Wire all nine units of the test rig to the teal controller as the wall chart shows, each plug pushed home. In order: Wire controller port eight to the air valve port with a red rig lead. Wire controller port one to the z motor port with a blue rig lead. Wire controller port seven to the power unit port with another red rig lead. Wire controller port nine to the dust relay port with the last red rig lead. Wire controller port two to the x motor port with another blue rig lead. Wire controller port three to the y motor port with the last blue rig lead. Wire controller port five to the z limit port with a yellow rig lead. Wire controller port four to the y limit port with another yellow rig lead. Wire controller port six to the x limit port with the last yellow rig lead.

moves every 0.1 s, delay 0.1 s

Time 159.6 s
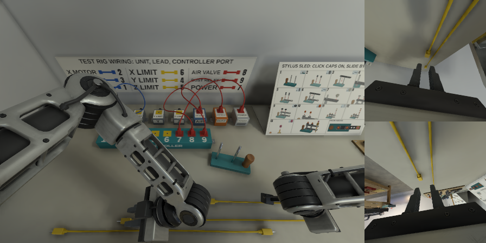C548 R599619272574567501499500600026e621545270 L466621268423564499501500400020e457548305 E500548

R508506493
hold
hold
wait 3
R500499499
hold
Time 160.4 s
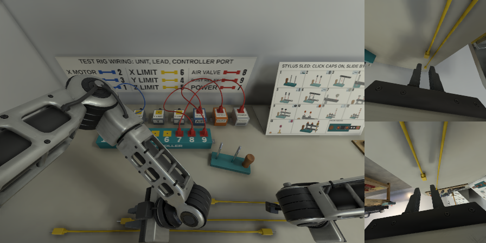C548 R602621269576565501499500600026e621547269 L466621268423564499501500400020e457549304 E500548

hold
hold
R503504500 L498504500
R507510500 L494509499
R511516500 L490516499
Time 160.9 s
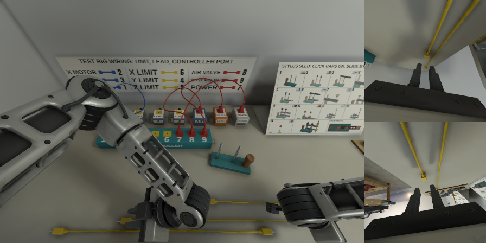C548 R603622269576564501499500600026e622547268 L465622268423564499501500400020e457549304 E500548

R514520501 L488520500
R513520501e502507491 L489520500
R510517500e502508491 L491517500
R506511499e502507491 L494511499
R504506500e501505493 L496506500
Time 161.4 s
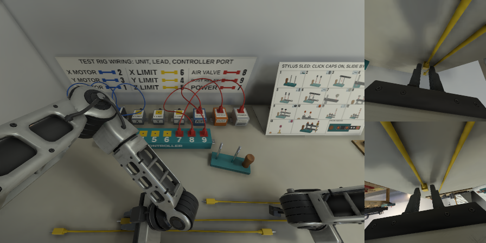C548 R610632269577564501499500600026e623550265 L459632268423564499501500400020e454554303 E500548

R502503500 L498503500
hold
hold
R501502500500500500474 L500501500500500500480
hold
hold
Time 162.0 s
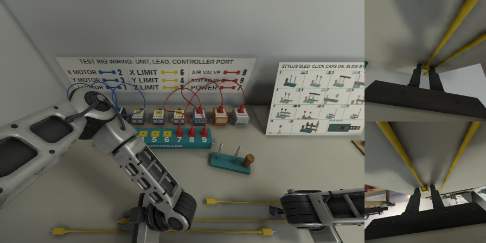C548 R610632269577564501499500600016e623551263 L459633268423564499501500400020e454555303 E500548

L500501500
hold
hold
R500497501 L501495500
R498490502 L503488500
R494479506500500503500 L503477503501499499500
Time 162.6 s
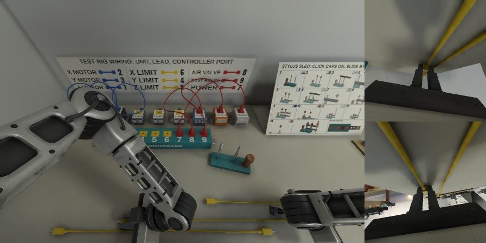C548 R610632269577564501499500600013e623551263 L459632268423564499501500400013e454555303 E500548

R490471512501501506500 L501467507502498497500
R486465523501502510500 L497457511503497494500
R484462533502502514500 L494450515505495492500
R482461540503502518500 L491447518506494490500
R481462545503502520500 L489445521507493489500
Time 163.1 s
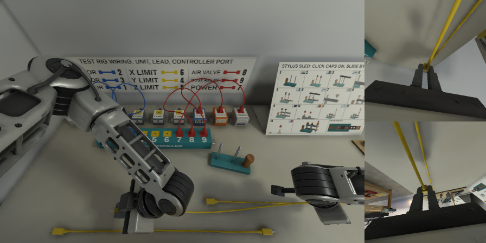C548 R604616279566575500502498600013e628541257 L459612272430571499506505400013e444538307 E500548

R480462547503503521500 L487444522507493489500e445444486
R479461547503503521500 L487445523507493488500e446446475
R479461547503503521500 L488445523507493488500e448446466
R478462547503503521500 L489446524507492488500e450454459
R475465547503502519500 L492453531508492487500
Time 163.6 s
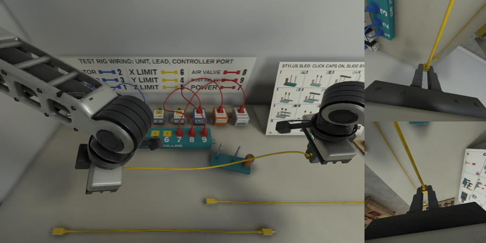C548 R593594304532595502508495600013e629532256 L452582284447585502521515403013e415509297 E500548

R470471546502502517500 L495462538509491485500
R465478546502502514500e482490537 L499473549509490483500
R461485546502502511500 L502483557511489481500
R458489546502501510500 L504489563512489480500
R456491545501501509500 L506492566513489480500
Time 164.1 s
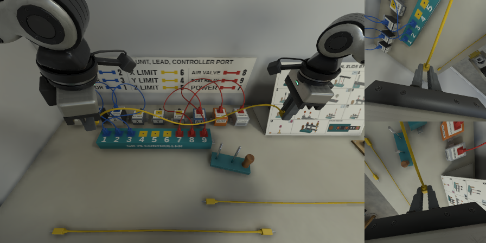C548 R576580329503600505514495599013e621528272 L450564307474596510544521412013e396504280 E500548

R455492545502501509500 L506493567513488480500
R455493545502502509500 L507495565512488479500
R452497541502502510500e465500530 L510504555512489480500
R449502537502502512500e464503528 L513515542512490482500
R445507531503502515500e469511521 L517529524510491484500
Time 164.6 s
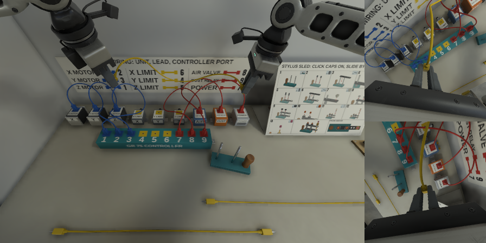C548 R550575353485599507517496598013e602527293 L454561341507595529568517429013e393512281 E500548

R442512526503502517500e471516517 L522541508509492485500e495523501
R440516523503503518500e471522515 L525551498508492486500e495525501
R439517522503503519500e471523512 L526553493507493487500e500525505
R441521519503503519500e470527510 L525555490506494488500
R446524518503503518500e470526508 L524552490506494489500
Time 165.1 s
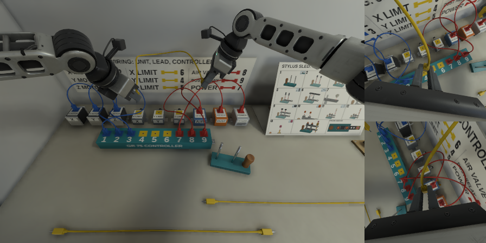C548 R518582368456589512522498597013e585536303 L465582346524585547582508443013e391524282 E500548

R458533514503502514500e472529505 L519546491505496491500
R471542510502502509500 L514539493503497493500
R485548505501501505500 L508532496502498496500
R495550502 L504527498
R500545500 L502524498
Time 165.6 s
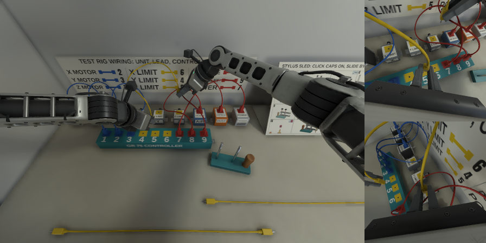C548 R498600374437576516526500597013e570551304 L473605343532577556587500450013e393540284 E500548

R500535499 L501521499
R500522499 L499516500
R501513500 L500510499
R501506500500501500500 L500505499
hold
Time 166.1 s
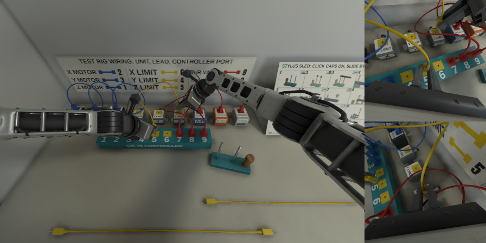C548 R498616375437576517526500597013e564559302 L474615343532576556587500450013e395546284 E500548

L500500500
hold
hold
hold
hold
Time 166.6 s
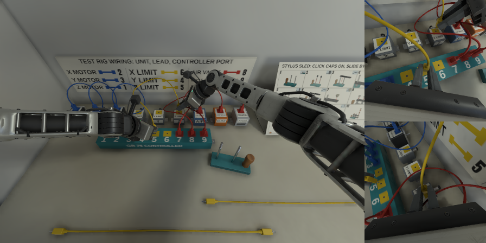C548 R498616374437576517526500596013e564559302 L474615342532576556587500450013e395546284 E500548

R500501500 L500501500
R501503501500499499500 L500503499
R501505501 L500505499
R500505500 L500506499
R500506500 L500506500
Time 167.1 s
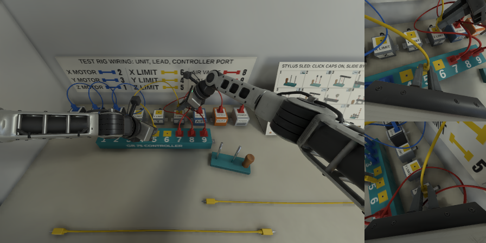C548 R498617375438577516526500597013e562559302 L474617342532576556587500450013e395547284 E500548

R501506500 L500506500
R500506500 L500506500
R501507500 L500507499500501500500
R501509500 L500508499
R501510499 L500509499
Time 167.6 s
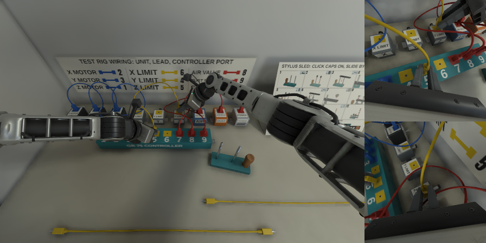C548 R498620375437576517525500597013e560561302 L474619343533576557586500450013e395549284 E500548

R501510499 L500509499
R501512500 L500511499e504502503
R501513500 L500513500
R501515499 L500515500
R501513499 L500512500
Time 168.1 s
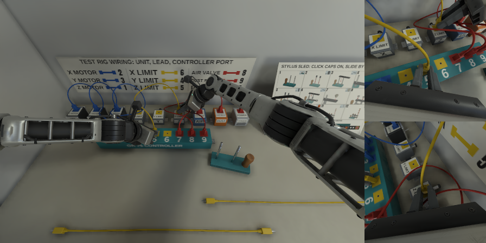C548 R498622376437576517525500597013e559561302 L474621343533575557586501449013e396550285 E500548

hold
hold
R500507500 L500508499
R500503500499500498513 L500504499498500501513
hold
